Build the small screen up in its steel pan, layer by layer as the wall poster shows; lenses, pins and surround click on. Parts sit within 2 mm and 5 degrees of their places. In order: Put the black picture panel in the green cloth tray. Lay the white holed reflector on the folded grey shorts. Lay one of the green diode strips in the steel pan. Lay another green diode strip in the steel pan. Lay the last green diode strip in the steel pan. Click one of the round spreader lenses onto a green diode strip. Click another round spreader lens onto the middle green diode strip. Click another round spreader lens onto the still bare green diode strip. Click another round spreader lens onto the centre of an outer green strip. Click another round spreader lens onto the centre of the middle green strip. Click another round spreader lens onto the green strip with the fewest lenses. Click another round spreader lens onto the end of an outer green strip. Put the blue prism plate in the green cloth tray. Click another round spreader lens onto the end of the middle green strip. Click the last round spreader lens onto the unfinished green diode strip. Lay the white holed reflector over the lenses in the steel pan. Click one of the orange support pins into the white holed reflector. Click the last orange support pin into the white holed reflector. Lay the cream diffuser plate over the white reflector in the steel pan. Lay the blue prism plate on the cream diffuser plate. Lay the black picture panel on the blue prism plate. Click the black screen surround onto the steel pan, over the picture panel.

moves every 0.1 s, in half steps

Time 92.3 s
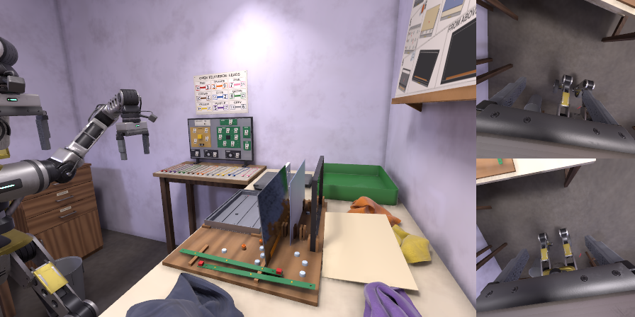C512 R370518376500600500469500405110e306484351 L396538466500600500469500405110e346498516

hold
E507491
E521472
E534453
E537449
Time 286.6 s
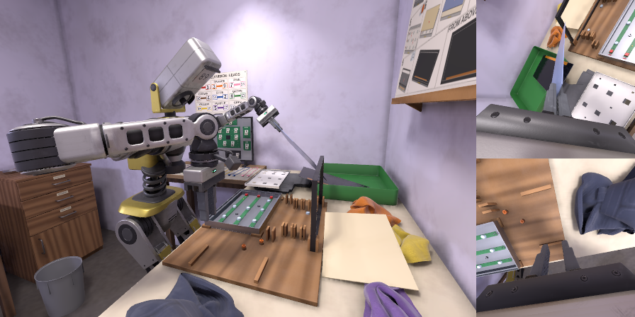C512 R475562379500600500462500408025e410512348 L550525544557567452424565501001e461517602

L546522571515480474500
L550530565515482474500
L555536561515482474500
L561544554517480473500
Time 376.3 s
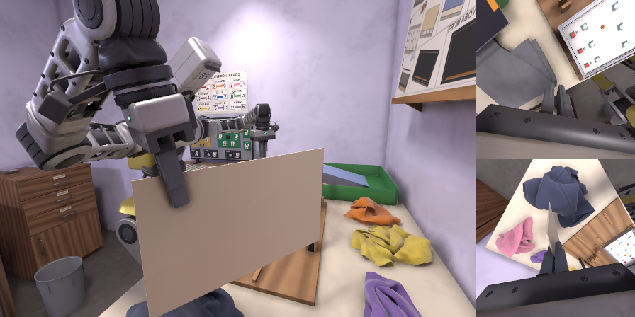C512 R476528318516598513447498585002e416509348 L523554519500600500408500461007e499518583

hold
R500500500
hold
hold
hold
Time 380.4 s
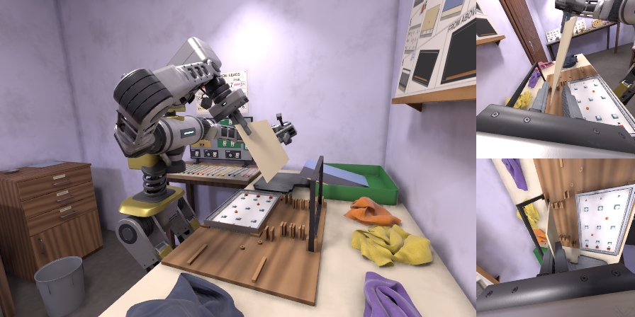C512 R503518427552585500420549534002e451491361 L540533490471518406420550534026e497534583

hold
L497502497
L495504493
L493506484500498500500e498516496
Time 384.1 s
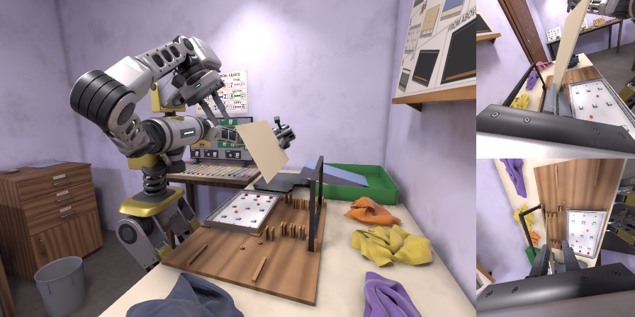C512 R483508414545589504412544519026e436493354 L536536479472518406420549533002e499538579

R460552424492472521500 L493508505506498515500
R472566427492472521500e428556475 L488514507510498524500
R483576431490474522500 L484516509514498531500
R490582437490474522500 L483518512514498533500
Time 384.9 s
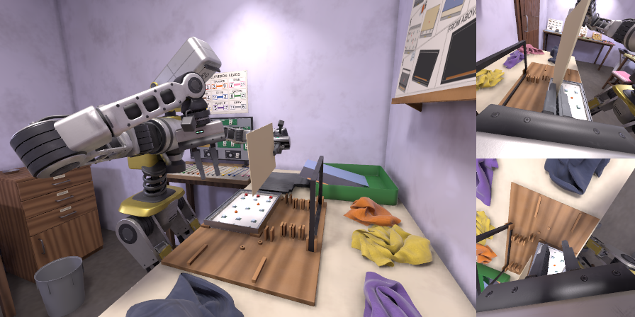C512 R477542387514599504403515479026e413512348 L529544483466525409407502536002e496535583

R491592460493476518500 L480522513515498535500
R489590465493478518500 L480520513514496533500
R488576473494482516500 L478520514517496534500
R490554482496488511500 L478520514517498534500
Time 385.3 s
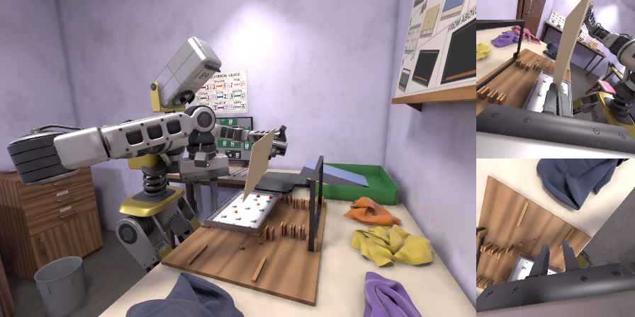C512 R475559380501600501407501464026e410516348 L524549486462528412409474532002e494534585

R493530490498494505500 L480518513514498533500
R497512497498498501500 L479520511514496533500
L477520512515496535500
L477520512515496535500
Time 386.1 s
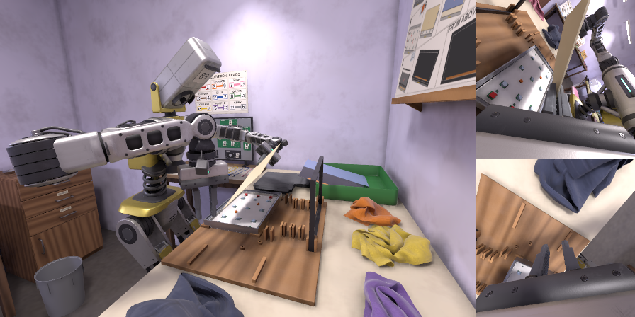C512 R474562379500600500407500463026e410517348 L516557491452528417432428514002e491532587

L481520511515496535500
L482518510515496535500
L484518507515496535500
L484518509515496535500
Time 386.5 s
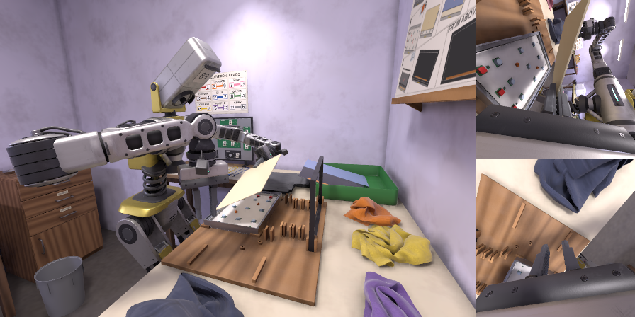C512 R474562379500600500407500463026e410517348 L512561493448525419453412502002e491532588

L486518508514496533500
L487518506514496533500
L489520505514496533500
L491520504514496533500
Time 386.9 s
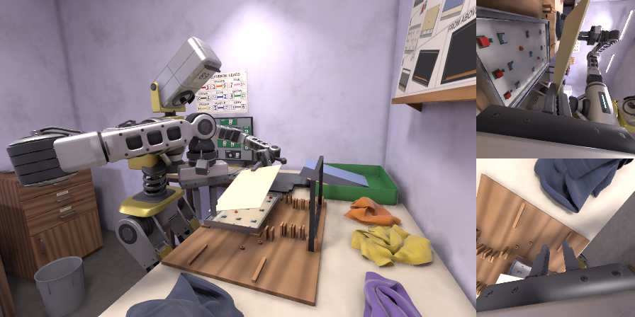C512 R474562379500600500407500463026e410517348 L509566495445522420476403490002e490534588

L495522502512496527500
L496526502508498518500
L498528501504498509500
L498522501
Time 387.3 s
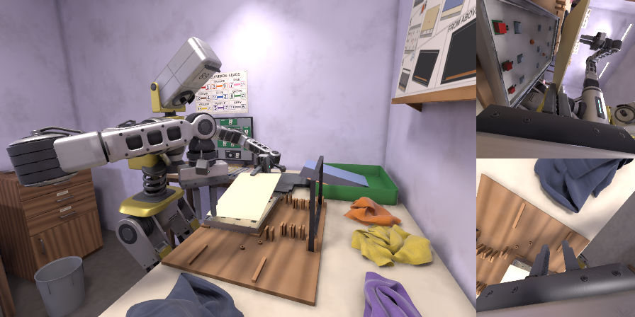C512 R474562379500600500407500463026e410517348 L508571495444520420488402484002e491536587

L500514500
L500506500498500501500
hold
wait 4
L500496500
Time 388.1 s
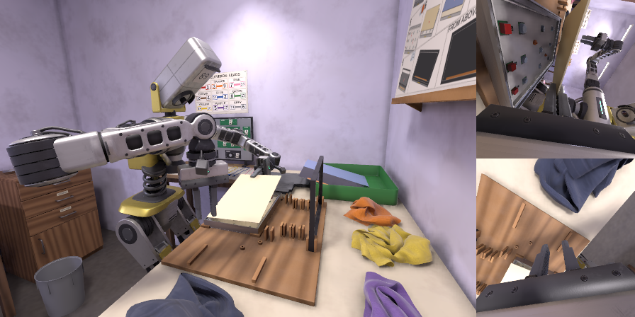C512 R474562379500600500407500463026e410517348 L508573495444520420488402484002e491536586

hold
hold
hold
L500502500
L500506500
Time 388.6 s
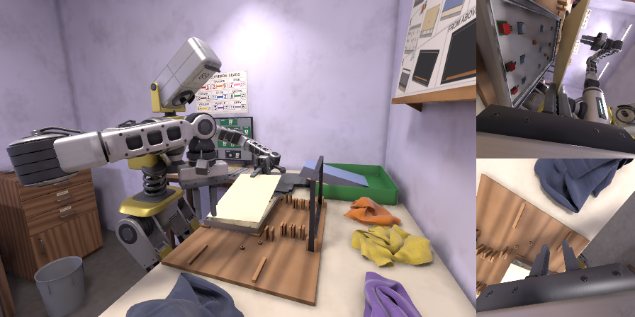C512 R474562379500600500407500463026e410517348 L508572495444520420488402484002e491536587

L497510499
L497512499
L498514501
L498514501
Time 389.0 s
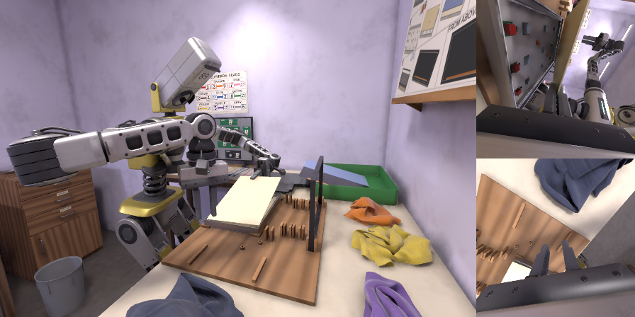C512 R474562379500600500407500463026e410517348 L508575495444520420488402484002e491537586

L500510500
L500506500
hold
L497500499500502500500
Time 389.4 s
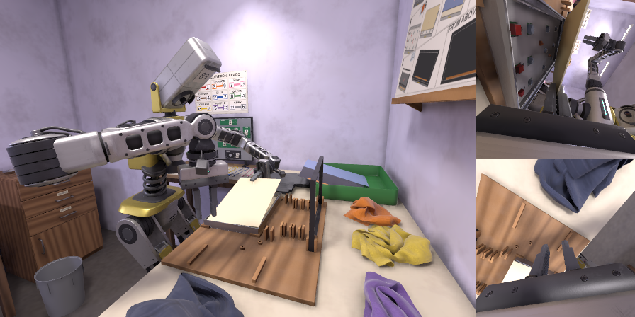C512 R474562379500600500407500463026e410517348 L508577495444519420489402484002e491538586

L496500500
L493500499500500500500
hold
L496500500
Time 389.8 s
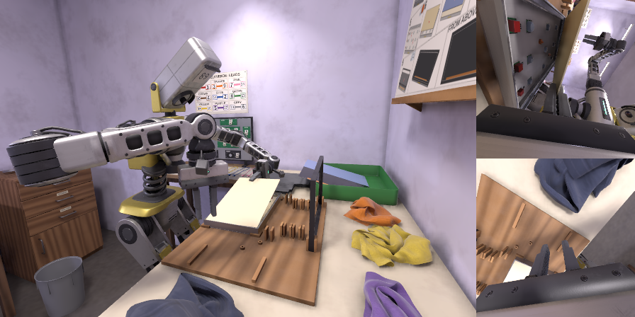C512 R474562379500600500407500463026e410517348 L507577495443519420489402484002e491538586

hold
L500500500501500502500
L502502499502500504500
L502502499502500504500
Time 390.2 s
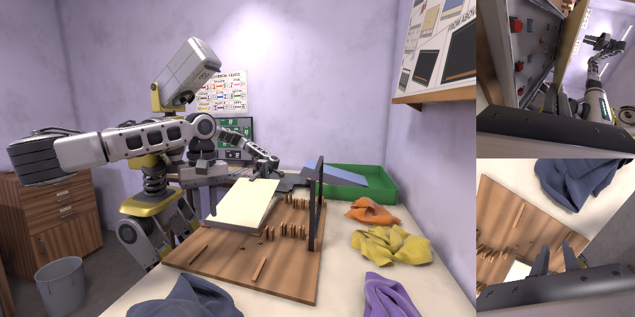C512 R474562379500600500407500463026e410517348 L507577495443519420490402484002e491538586

L500502500502500504500
L500502500502500504500
hold
L500500500
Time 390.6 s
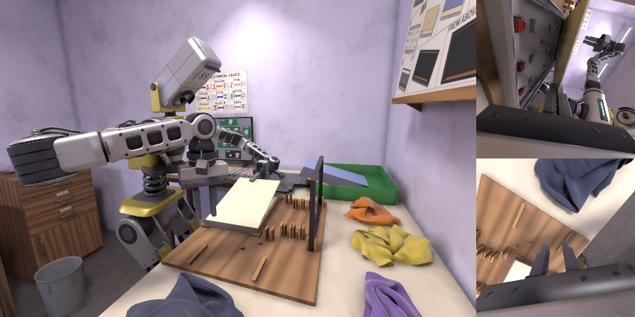C512 R474562379500600500407500463026e410517348 L507577495443518420493402483002e491539586

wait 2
L500498500500500500514
hold
L502496499
hold
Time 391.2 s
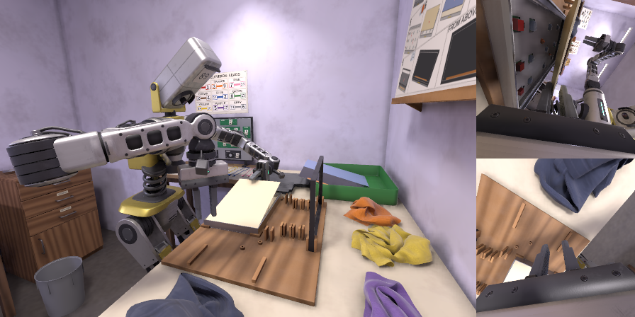C512 R474562379500600500407500463026e410517348 L507577495443519420493402483016e491538586

hold
L500500500500500500516
L500500500503500497500e503490501
L500502500507500495500
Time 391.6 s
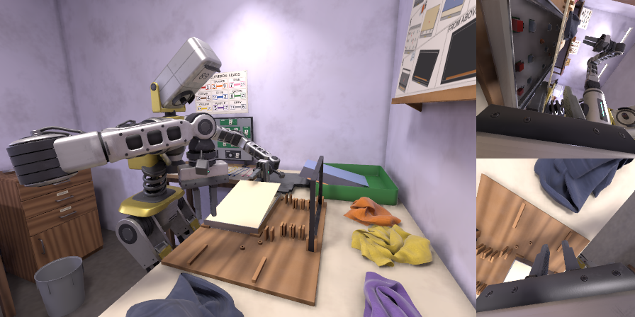C512 R474562379500600500407500463026e410517348 L507577495443520420492402482032e491538586

L500504500511500491500
L498506501517502488500
L499506498520502487500
L499506498520500487500
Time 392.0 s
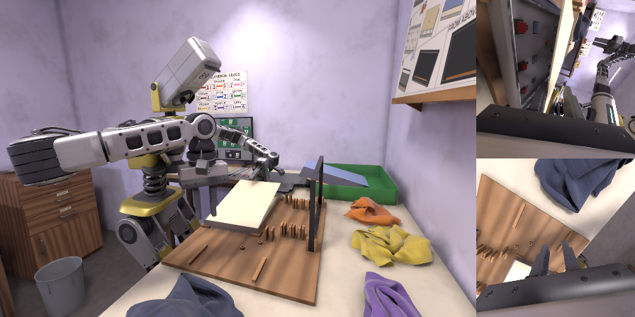C512 R474562379500600500407500463026e410517348 L507578494444533424484406471032e492535586

L500508500521500484500
L498506501521500484516
L500506500521502484500
L500508500520502485500
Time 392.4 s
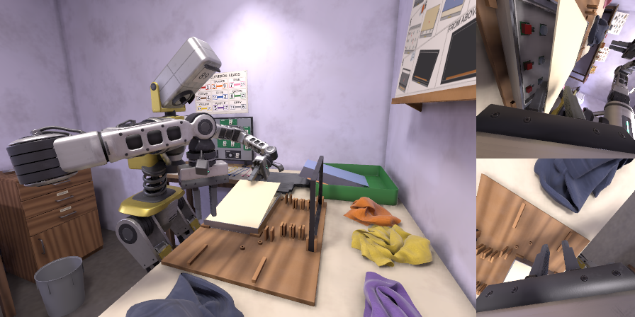C512 R474562379500600500407500463026e410517348 L507579495449550430473414457032e492532587

L500508500520502485500
L500508500521500484500
L500508500522500486500
L500510500520500487500
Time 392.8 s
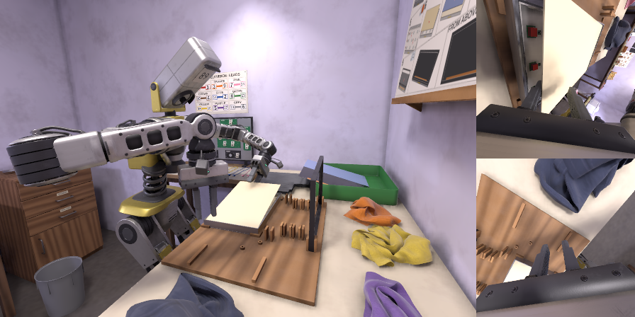C512 R474562379500600500407500463026e410517348 L507581495455566440464425444048e493530587

L500510500520502485500
L501508502520502485500
L505508507516500486500
L507508512513500490500
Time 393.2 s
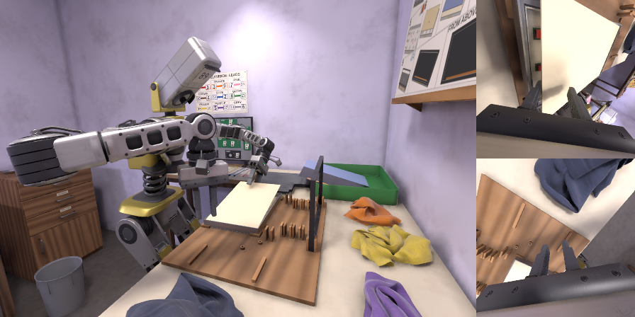C512 R474562379500600500407500463026e410517348 L507583495463578450456438435048e494529586

L509508516508500492500
L509506516504502494500
L508506514
L509504511
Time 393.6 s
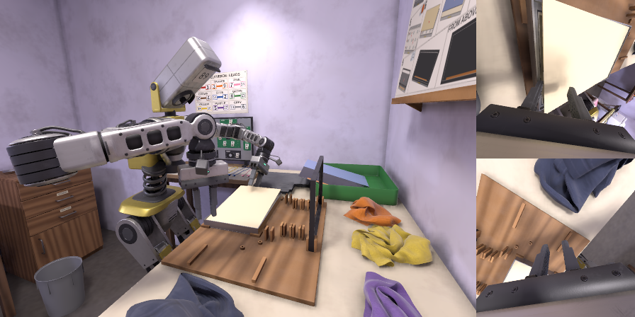C512 R474562379500600500407500463026e410517348 L509585498466582453453442433048e494529587

L507502512
L505500511
L504500509
L502500505
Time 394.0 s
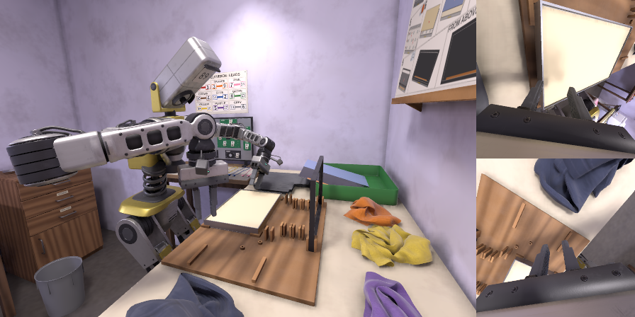C512 R474562379500600500407500463026e410517348 L511585501466581453453442433048e493528587

hold
L498500496
L496500491
L494500487
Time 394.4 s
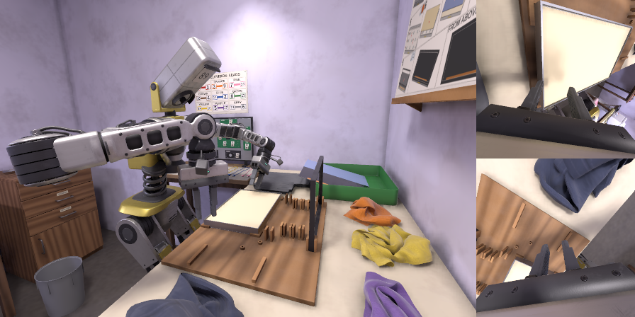C512 R474562379500600500407500463026e410517348 L510585500466582453453442433048e493528587

L494500487
L496500491
hold
hold
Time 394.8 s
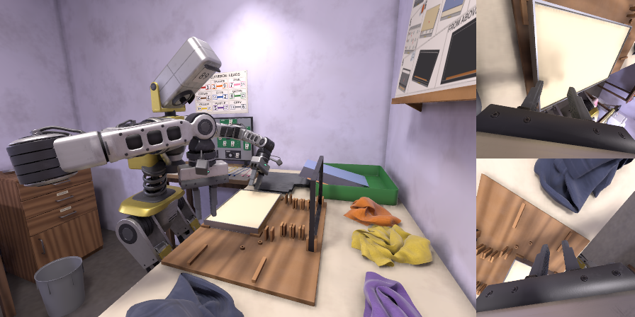C512 R474562379500600500407500463026e410517348 L509585498466582453453442433048e494529586

hold
L501492502
L503482507501500497476
L509468516502502495500
L514462522504504489500
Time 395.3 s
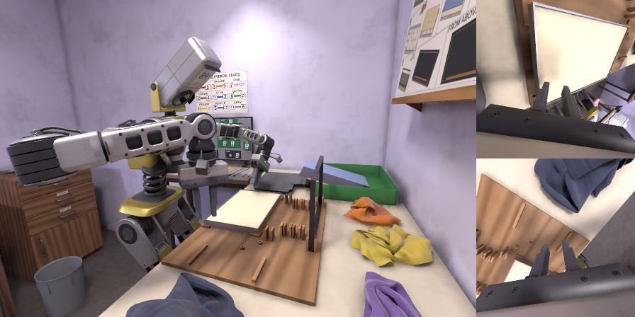C512 R474562379500600500407500463026e410517348 L510581500467583454452443433024e493527587

L523466532507508482500
L531474537508510473500
L538484542511512469500
L543492544512514468500
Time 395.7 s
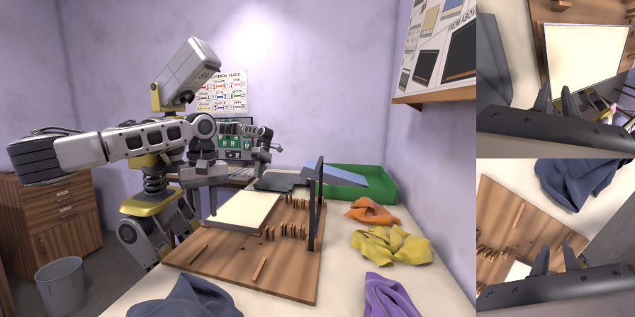C512 R474562379500600500407500463026e410517348 L517575507480590461438457434024e490524590

L548498545512514468500
L549504546513512466500
L549508548513512466500
L552510549512514468500
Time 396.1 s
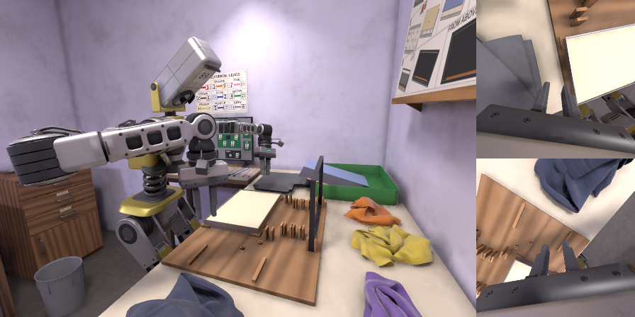C512 R474562379500600500407500463026e410517348 L527576517499596471424480438024e486522593

L553510551512514468500
L553510551513512466500
L552510549513512466500
L553510551514512468500
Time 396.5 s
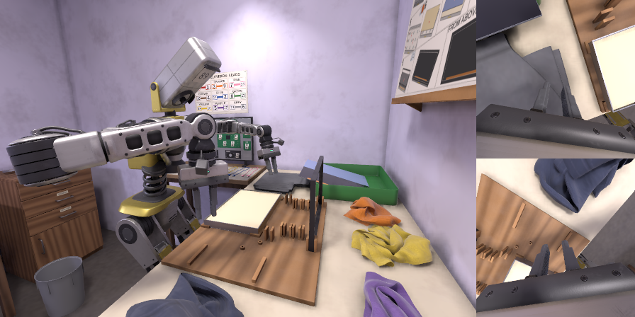C512 R474562379500600500407500463026e410517348 L538578528520596479417505445024e481521595

L553510551514512468500
L553508551514514468500
L552506549514514468500
L550504550514512468500
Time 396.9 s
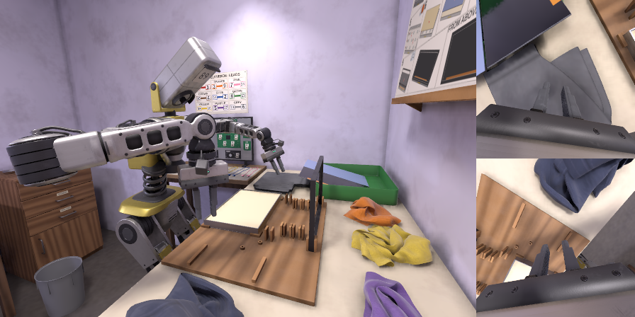C512 R474562379500600500407500463026e410517348 L550580539541590486416531455024e477520597

L550502550514512468500
L549500548514514468500
L548500549514514468500
L547498547514512468500
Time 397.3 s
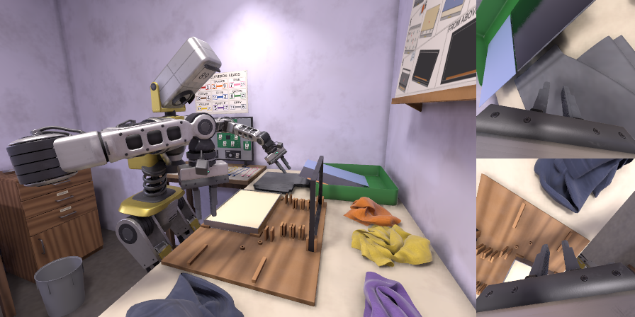C512 R474562379500600500407500463026e410517348 L560580549560579489422554468024e473518599

L544496546514512468500
L544494546514512468500
L543492544514514468500
L543490542514514468500
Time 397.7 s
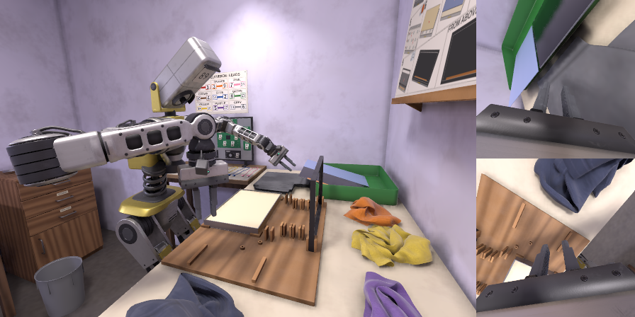C512 R474562379500600500407500463026e410517348 L570579559576564490435574482024e471518599

L541492543514512468500
L540490541514512468500
L534492533514512472500
L527492527513510475500
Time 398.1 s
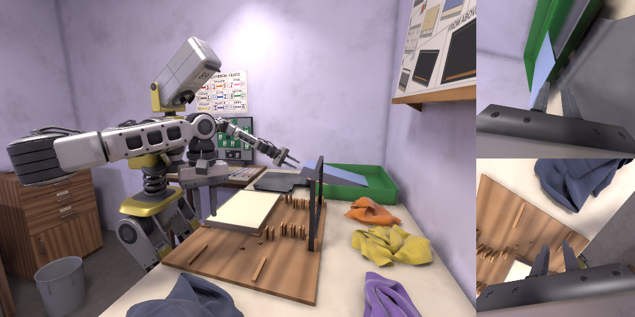C512 R474562379500600500407500463026e410517348 L578577567588547488453588495024e471518599

L526490526512510477500
L526492524510510478500
L523492523510510478500
L520494520509508481500
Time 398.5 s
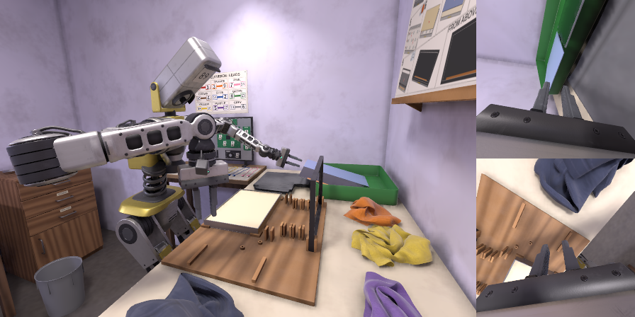C512 R474562379500600500407500463026e410517348 L584576573593533485468594506024e473520599

L515494515507508486500
L510496509504506489500
L504498505
hold
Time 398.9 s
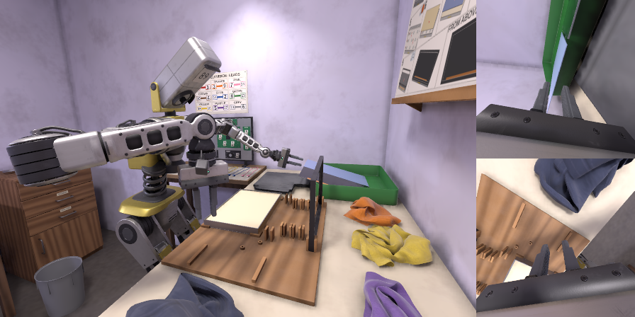C512 R474562379500600500407500463026e410517348 L586575575595526482475596510024e475521598

hold
L506500499
L512502497
L522506495
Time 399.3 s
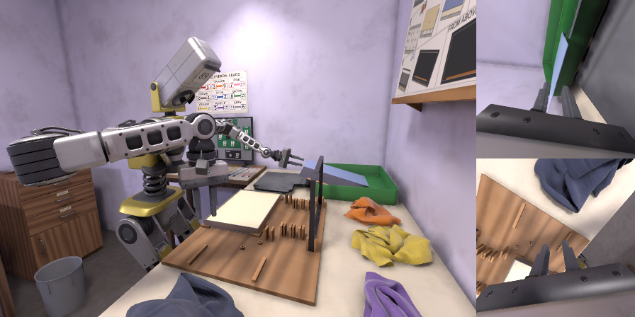C512 R474562379500600500407500463026e410517348 L588576575595526482475596510024e476522598

L528508494499498498500
L534510494
L536510493
L534510494
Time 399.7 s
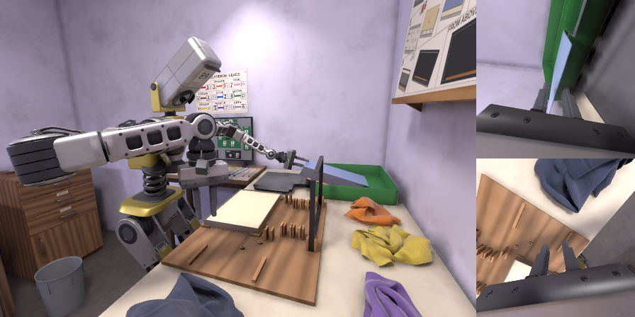C512 R474562379500600500407500463026e410517348 L595578573595525483476597509024e481526595

L529508496
L521504497
L512502497
hold
